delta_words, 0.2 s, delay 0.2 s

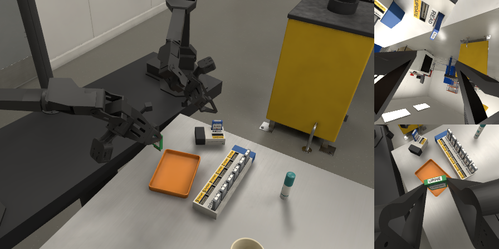R -66 572 658, 51 77 39, 68 -9 -73, 34. L 107 670 938, 72 68 13, -24 6 97, 66. Camera 1644, 2 63 78, 100 -3 0

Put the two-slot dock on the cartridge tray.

R left 5 up 27 near 13 tipaway 14 cw 10 tipleft 1 close 10 L left 29 down 26 near 36 tipaway 3 cw 10 tipright 9
